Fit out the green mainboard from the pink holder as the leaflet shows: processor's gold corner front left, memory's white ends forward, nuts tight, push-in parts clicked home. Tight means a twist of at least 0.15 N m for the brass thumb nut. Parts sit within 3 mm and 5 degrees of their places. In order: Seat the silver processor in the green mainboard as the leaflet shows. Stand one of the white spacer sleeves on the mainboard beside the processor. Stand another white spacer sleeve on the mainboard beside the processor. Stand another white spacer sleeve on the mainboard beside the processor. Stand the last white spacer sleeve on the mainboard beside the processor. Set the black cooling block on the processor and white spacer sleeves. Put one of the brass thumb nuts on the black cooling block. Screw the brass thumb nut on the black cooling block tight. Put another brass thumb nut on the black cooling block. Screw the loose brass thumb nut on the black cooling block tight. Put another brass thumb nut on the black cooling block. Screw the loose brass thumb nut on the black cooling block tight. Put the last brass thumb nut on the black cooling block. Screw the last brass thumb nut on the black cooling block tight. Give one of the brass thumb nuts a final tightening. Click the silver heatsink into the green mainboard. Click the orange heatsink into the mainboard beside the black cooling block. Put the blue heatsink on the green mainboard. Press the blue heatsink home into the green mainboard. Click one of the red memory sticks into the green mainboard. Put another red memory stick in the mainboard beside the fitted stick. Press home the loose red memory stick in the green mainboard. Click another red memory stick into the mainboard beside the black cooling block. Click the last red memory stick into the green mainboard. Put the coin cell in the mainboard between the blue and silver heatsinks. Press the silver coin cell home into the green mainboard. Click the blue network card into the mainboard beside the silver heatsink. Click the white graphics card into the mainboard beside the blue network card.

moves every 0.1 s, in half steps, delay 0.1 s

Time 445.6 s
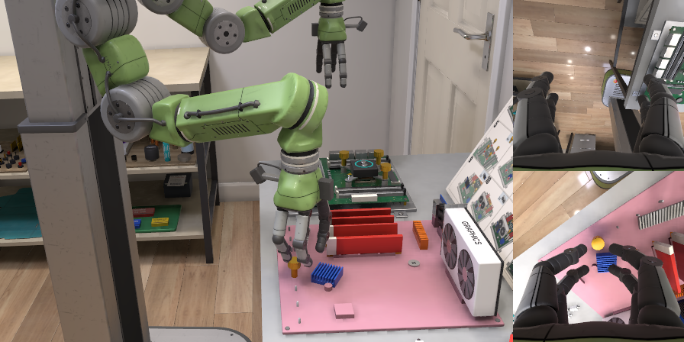C524 R514635465502600500549499587031t519476646i518523646m482524647r482477646e445583501 L544607632500600500506500400126t518574647i518426647m482426647r482574647e476571607

R501528499500500503500
R500520500
R497512500
hold
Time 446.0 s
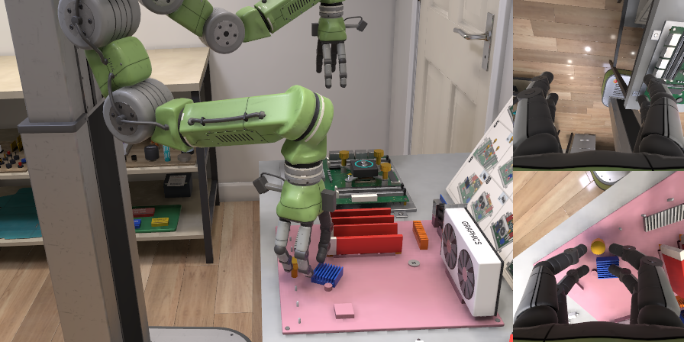C524 R515641465500600500549500587031t519476646i518523646m482524647r482477646e446583500 L544607632500600500506500400126t518574647i518426647m482426647r482574647e476571607

hold
hold
Rt500504500i500496500m500495500r500505500
hold
